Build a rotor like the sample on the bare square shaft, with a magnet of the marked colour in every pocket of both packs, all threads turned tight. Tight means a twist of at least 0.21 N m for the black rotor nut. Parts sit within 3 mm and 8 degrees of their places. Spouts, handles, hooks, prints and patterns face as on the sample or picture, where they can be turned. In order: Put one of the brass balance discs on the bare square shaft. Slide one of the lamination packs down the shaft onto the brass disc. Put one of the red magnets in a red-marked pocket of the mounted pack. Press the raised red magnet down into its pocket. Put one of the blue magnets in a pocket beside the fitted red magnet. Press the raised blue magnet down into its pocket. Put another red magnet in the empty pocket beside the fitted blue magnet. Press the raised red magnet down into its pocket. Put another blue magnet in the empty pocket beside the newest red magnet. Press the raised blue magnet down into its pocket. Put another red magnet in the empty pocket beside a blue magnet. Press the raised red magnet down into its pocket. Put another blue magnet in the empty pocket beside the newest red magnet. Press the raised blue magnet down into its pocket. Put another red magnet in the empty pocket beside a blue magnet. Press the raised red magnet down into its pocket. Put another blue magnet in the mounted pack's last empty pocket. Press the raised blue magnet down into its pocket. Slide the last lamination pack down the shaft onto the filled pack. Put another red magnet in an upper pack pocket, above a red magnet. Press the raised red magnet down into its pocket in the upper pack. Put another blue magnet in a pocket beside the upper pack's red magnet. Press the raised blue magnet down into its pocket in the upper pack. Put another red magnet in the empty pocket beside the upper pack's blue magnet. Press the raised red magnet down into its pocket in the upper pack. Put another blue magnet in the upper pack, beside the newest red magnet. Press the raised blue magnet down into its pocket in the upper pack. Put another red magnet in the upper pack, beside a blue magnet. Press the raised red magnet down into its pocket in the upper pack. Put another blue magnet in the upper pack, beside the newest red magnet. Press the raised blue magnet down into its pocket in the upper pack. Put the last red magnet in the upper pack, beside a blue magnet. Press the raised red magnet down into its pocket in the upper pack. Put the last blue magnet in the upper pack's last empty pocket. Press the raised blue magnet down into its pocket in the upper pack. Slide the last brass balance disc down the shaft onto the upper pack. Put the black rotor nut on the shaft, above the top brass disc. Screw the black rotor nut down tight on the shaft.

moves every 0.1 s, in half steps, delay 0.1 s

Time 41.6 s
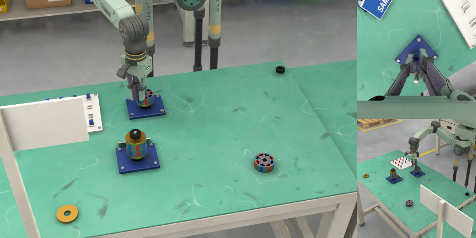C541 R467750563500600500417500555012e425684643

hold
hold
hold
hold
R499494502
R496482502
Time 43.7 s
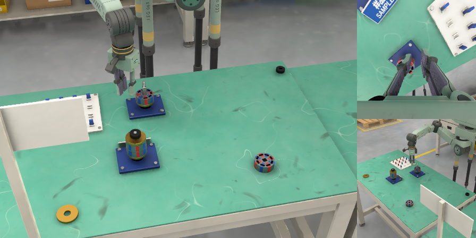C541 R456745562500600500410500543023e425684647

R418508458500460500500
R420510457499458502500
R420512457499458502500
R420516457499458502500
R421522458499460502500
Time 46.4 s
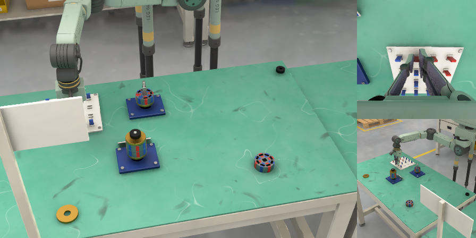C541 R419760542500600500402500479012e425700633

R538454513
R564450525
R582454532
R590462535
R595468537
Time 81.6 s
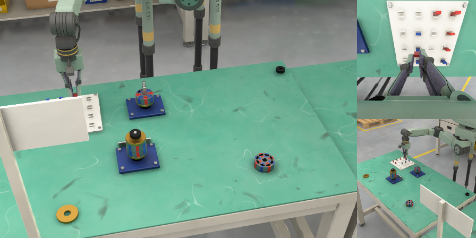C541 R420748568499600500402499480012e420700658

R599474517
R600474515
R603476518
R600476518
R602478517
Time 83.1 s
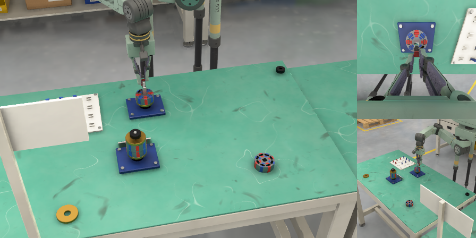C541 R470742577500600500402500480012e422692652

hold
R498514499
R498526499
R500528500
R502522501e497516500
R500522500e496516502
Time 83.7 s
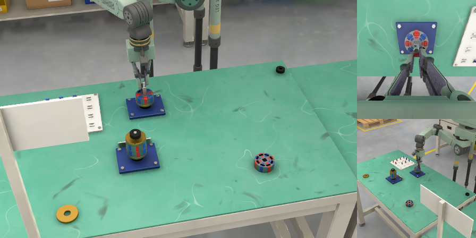C541 R470747577500600500402500480012e421695652

R500524500e497516500
R500516500
hold
hold
R500502500500498500511
hold
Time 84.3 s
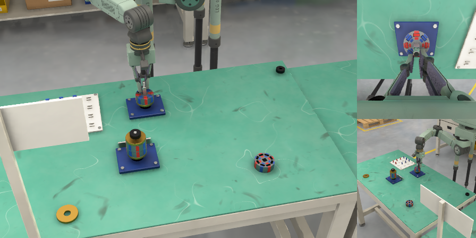C541 R470750577500600500402500480012e421697652

R500502500500500500500
hold
R499498502
R497488500
R494478498
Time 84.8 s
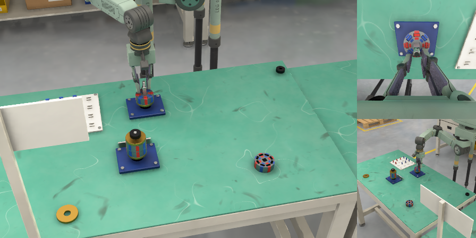C541 R470750577500600500402500480023e421696653

R485482493
R476496491
R482516494
R492528497
R498524499
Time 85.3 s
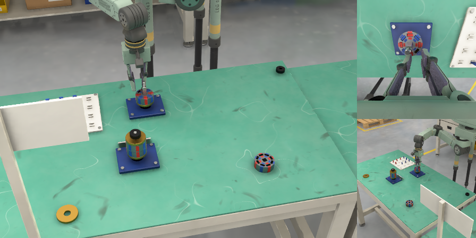C541 R466749575500600500402500480023e421697653

hold
hold
R500492500
R498474499
R494450498
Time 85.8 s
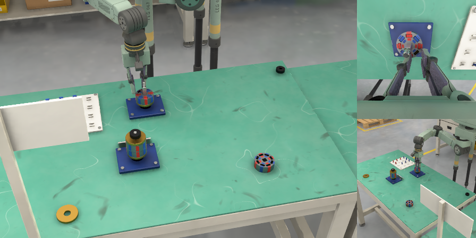C541 R466750575501600500402501480023e421696653

R482438494
R451458482
R420488469
R402510463
R397520462
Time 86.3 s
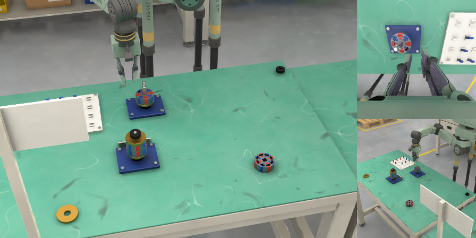C541 R454740571500600500402500480023e421694654

R396524461
R397524462
R399524461
R400528462
R412540466
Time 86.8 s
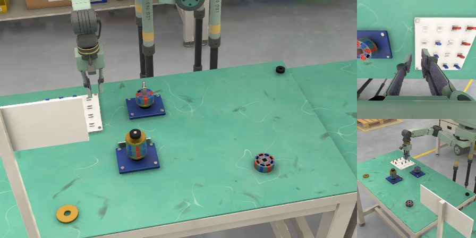C541 R430745562501600501402501480023e421697651

R434552473
R463554486
R487548494
R498536499
R501524498
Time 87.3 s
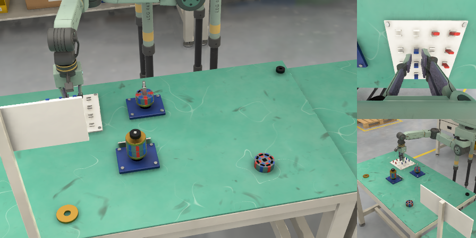C541 R416757557501600500402501480023e421703647

R501512498
hold
hold
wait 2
R500500500500500500484
hold
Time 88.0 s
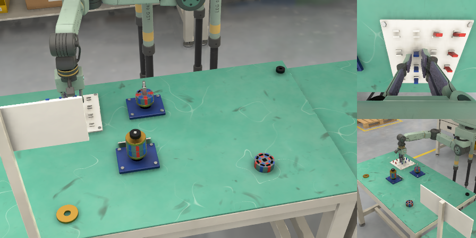C541 R416760557500600500402500480023e421705647

hold
hold
hold
hold
hold
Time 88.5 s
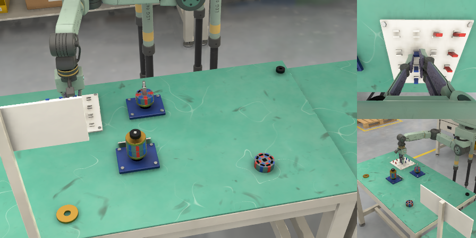C541 R416760557500600500402500480012e421705647

hold
R500494500
R500482500
R512466504500496500500
R534452512500484500500
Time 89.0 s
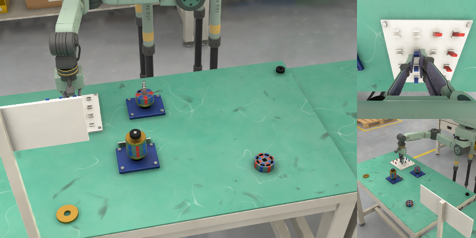C541 R416758557500600500402500480012e421703647

R558448520500472500500
R574454526500464500500e499486514
R584460529500460500500
R586466530501460498500
R588468531501460498500
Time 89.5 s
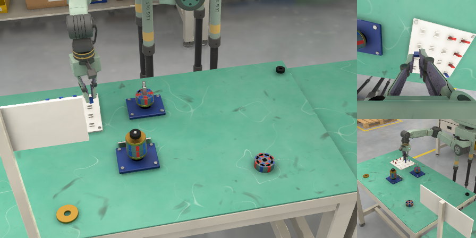C541 R431747562499600499410499457012e421699651

R586470530501460498500e506458512
R589472530501458498500e507454511
R590474531501458498500
R586486530501462498500
R579500526501466498500
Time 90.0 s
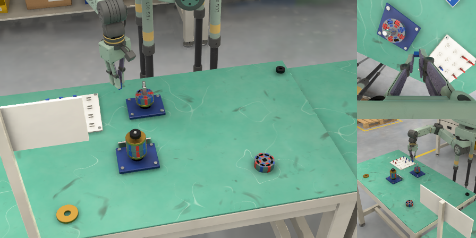C541 R455739570499600499434499425012e422691653

R559512519501476498500
R528520510501488498500
R509520502
R500512500
hold
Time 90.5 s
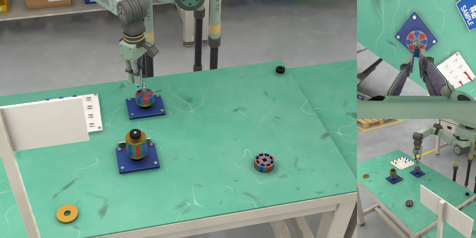C541 R465742574500600500445500416012e422693652

hold
hold
hold
R500514500
R500526500
R498528499
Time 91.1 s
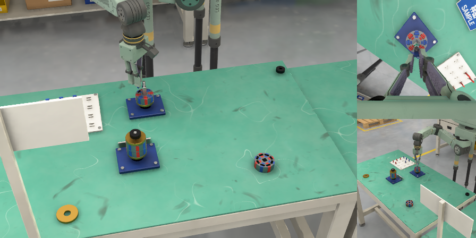C541 R465744574500600500445500416012e421694652

R498522499
R500520500
R500522500
R500518500
hold
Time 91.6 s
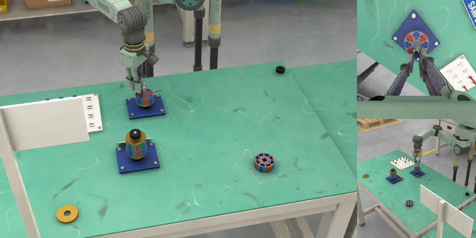C541 R465750573500600500445500416012e421697652

hold
hold
R500502500500500500511
hold
hold
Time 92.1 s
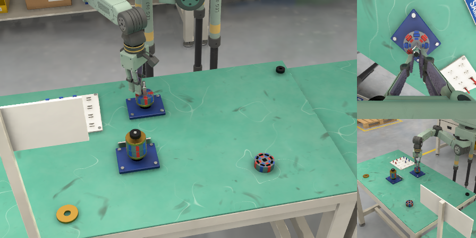C541 R465751573500600500445500416016e421697652

hold
hold
hold
R500494500
R498482499
R495480491
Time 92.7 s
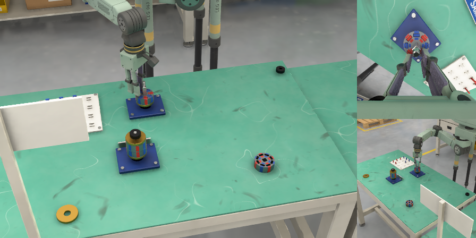C541 R465750573500600500445500416023e421696652

R491490480
R489508479
R493524487
R498526496
hold
